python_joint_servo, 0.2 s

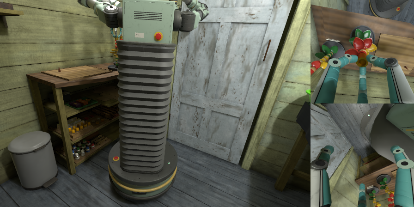R joints 103 27 -49 140 -98 139 162, 239 -138 1171, 0 0 -100, 0 100 0, 142, tips 0 -82 147, 71 41 147, -71 41 147. L joints 122 49 -116 91 -104 107 -166, 513 327 1096, 1 0 -100, -98 -19 -1, 23, tips 0 20 146, 16 -11 146, -18 -8 146. Torso joints 383. Base. Camera -1017 -82 1117, 92 1 -39, 4 -100 6
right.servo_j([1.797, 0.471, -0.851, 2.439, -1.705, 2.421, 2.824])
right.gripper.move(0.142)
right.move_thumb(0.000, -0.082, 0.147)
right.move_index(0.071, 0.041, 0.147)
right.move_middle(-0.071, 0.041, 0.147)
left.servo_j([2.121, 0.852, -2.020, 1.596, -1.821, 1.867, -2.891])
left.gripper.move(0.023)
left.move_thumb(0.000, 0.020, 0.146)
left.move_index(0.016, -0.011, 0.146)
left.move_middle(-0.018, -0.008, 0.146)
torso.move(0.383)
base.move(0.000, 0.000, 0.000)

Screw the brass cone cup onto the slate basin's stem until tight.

left.servo_j([2.122, 0.852, -2.020, 1.597, -1.820, 1.868, -2.886])
left.gripper.move(0.009)
left.move_thumb(0.000, 0.015, 0.143)
left.move_index(0.012, -0.005, 0.143)
left.move_middle(-0.010, -0.006, 0.143)
